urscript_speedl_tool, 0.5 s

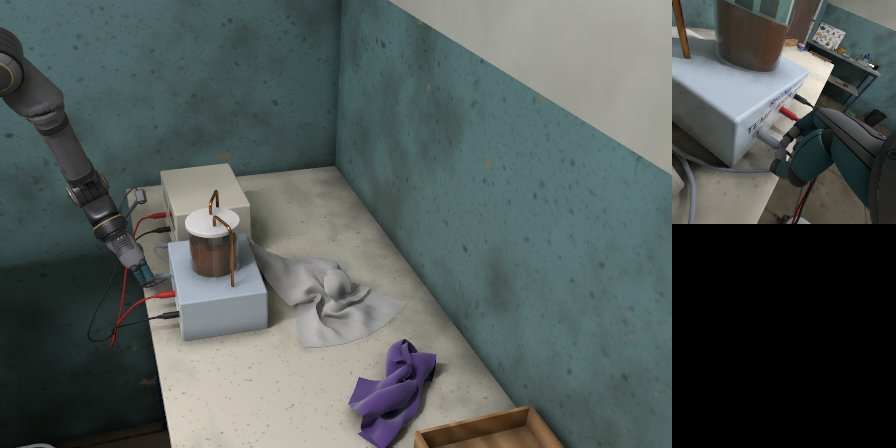R -326 811 1163, 37 91 16, 40 0 -92, 0, tips 14 30 90, 16 44 92, 6 37 56. Base. Camera 836, 2 50 87, 100 -4 0

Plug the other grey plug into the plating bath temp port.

speedl(in_tool([0.007, 0.000, 0.004, 0.00, 0.00, 0.00]), a=5)
rq_move(255)
set_thumb([0.000, 0.000, 0.000])
set_index([0.000, 0.000, 0.000])
set_middle([0.000, 0.001, -0.003])
set_base([0.000, 0.000, 0.000])
